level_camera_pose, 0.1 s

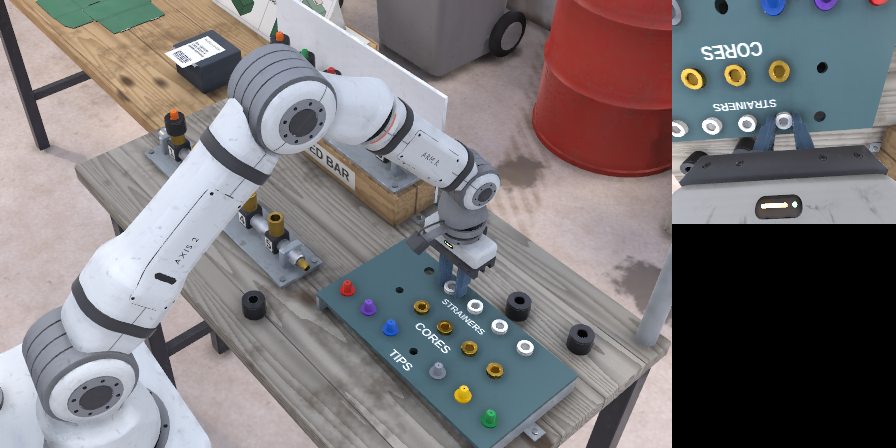R 181 996 883, -1 100 0, -64 -1 77, 23. Base. Camera 1048, 0 70 72, 100 1 0
R545749471499600500436499577023 B500500500

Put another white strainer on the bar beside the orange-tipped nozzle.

R545748471499600500436499577000
